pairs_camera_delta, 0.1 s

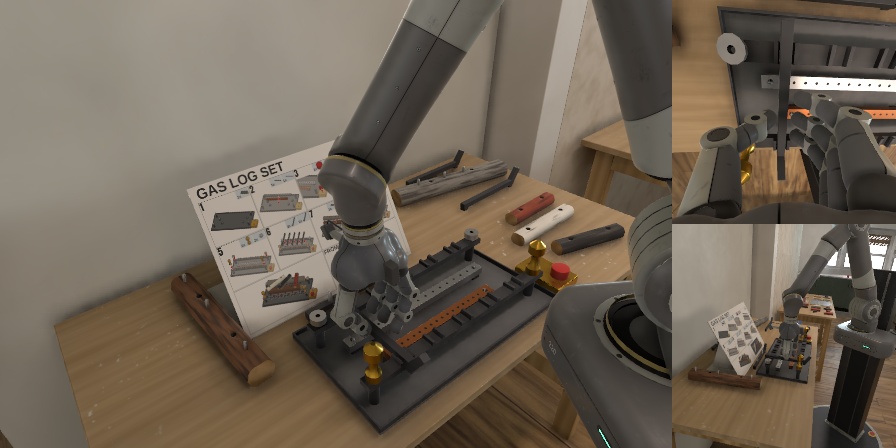R 63 156 765, 13 81 57, 80 -42 42, 18, tips 0 -22 175, 30 20 178, 0 20 178, -30 20 178. Base. Camera 644, -6 -84 -54

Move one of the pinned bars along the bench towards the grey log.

position x=-1 y=-14 z=-9 rotation rx=+0.0 ry=+0.1 rz=+0.0 grip=+1 index index_x=+0 index_y=-1 index_z=+0 middle middle_x=+0 middle_y=+0 middle_z=+0 ring ring_x=+0 ring_y=+0 ring_z=+0 | base forward=+0 left=+0 turn_left=+0.0
